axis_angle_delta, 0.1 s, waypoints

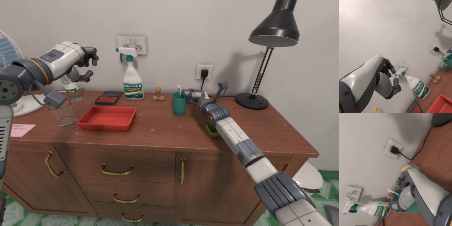R 737 -31 118, 56 82 9, 81 -52 -29, 17, tips 17 25 107, 17 69 107, 6 44 74, -10 41 66, -21 39 60. L 559 263 263, 81 -10 -57, -51 36 -78, 6, tips 17 -32 106, 18 -63 108, 7 -43 74, -10 -40 66, -22 -39 60. Camera 128 5 405, 82 5 -57, 6 -100 0

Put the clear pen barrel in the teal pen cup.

right position: -0.9 -2.1 1.0; rotation: 0.74 -0.24 0.62 0.2; gripper: 1.7; thumb: -0.1 0.0 0.0; index: 0.0 0.1 0.0; middle: 0.0 0.0 0.0; ring: 0.0 0.0 -0.1; little: 0.0 0.0 0.0
left position: 0.0 0.0 0.0; rotation: 0.11 -0.97 -0.21 0.5; gripper: 0.7; thumb: 0.0 0.0 0.0; index: 0.0 0.0 0.0; middle: 0.0 0.0 0.0; ring: 0.0 0.0 0.0; little: 0.1 0.0 -0.1
